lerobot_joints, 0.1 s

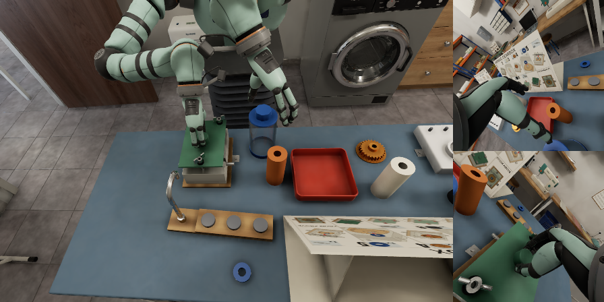R joints 64 45 -48 113 75 -112 106, 531 -115 115, 1 1 -100, 100 -3 1, 25, tips 13 19 105, 18 57 105, 3 56 105. L joints 118 34 -91 80 120 -118 150, 578 51 252, 0 0 -100, -73 -68 0, 81, tips 13 10 103, 18 -89 104, 3 -90 105. Torso joints 226. Base. Camera 940 7 601, -59 -9 -80, -2 99 -10
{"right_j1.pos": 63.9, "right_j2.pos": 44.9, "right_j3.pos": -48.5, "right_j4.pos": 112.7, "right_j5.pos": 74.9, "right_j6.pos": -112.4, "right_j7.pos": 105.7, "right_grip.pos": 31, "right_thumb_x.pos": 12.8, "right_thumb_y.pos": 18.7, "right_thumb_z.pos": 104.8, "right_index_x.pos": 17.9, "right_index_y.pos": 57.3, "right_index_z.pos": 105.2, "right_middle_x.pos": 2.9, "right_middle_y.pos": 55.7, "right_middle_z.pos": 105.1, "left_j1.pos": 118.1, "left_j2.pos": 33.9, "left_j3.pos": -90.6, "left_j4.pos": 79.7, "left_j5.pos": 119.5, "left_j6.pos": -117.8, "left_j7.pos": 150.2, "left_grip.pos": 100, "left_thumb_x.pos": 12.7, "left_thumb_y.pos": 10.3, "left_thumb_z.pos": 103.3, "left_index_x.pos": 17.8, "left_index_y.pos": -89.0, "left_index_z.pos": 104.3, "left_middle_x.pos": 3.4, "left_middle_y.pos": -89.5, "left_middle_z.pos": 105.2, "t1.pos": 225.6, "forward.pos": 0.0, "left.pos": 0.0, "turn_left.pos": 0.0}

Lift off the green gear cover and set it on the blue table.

{"right_j1.pos": 65.1, "right_j2.pos": 45.0, "right_j3.pos": -48.3, "right_j4.pos": 112.5, "right_j5.pos": 76.9, "right_j6.pos": -113.7, "right_j7.pos": 106.1, "right_grip.pos": 13, "right_thumb_x.pos": 13.8, "right_thumb_y.pos": 31.7, "right_thumb_z.pos": 102.2, "right_index_x.pos": 17.3, "right_index_y.pos": 50.2, "right_index_z.pos": 103.8, "right_middle_x.pos": 3.3, "right_middle_y.pos": 51.9, "right_middle_z.pos": 103.7, "left_j1.pos": 118.1, "left_j2.pos": 34.0, "left_j3.pos": -90.6, "left_j4.pos": 79.8, "left_j5.pos": 119.5, "left_j6.pos": -117.8, "left_j7.pos": 150.2, "left_grip.pos": 100, "left_thumb_x.pos": 12.7, "left_thumb_y.pos": 10.3, "left_thumb_z.pos": 103.3, "left_index_x.pos": 17.8, "left_index_y.pos": -89.0, "left_index_z.pos": 104.3, "left_middle_x.pos": 3.4, "left_middle_y.pos": -89.5, "left_middle_z.pos": 105.2, "t1.pos": 225.7, "forward.pos": -0.1, "left.pos": -0.1, "turn_left.pos": 0.0}
